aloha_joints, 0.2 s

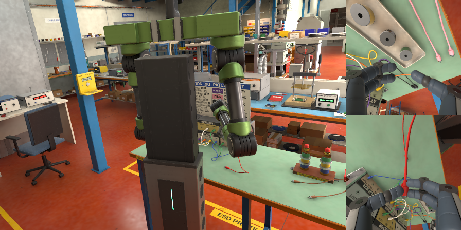R joints -24 -34 140 -36 -78 -115, 319 -182 218, 16 8 -98, -77 63 -7, 4, tips 0 -8 126, 12 13 130, -12 13 131. L joints -12 -6 102 -42 -107 -55, 441 239 111, 25 12 -96, -42 91 0, 27, tips 0 22 129, 12 -21 131, -12 -22 131. Torso joints 816. Base. Camera -1006 -353 838, 88 33 -33, 32 -94 -9
[-0.213, -0.109, 1.773, -0.734, -1.861, -0.962, 0.21, 0.000, 0.022, 0.129, 0.012, -0.021, 0.131, -0.012, -0.022, 0.131, -0.425, -0.588, 2.436, -0.625, -1.361, -1.999, 0.03, 0.000, -0.008, 0.126, 0.012, 0.013, 0.130, -0.012, 0.013, 0.131, 0.816, 0.000, 0.000, 0.000]

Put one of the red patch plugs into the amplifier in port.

[-0.213, -0.109, 1.773, -0.734, -1.861, -0.962, 0.21, 0.000, 0.022, 0.129, 0.012, -0.021, 0.131, -0.012, -0.022, 0.131, -0.517, -0.352, 2.492, -0.822, -1.730, -2.025, 0.00, 0.000, 0.010, 0.112, 0.012, -0.004, 0.120, -0.012, -0.006, 0.119, 0.816, 0.000, 0.000, 0.000]
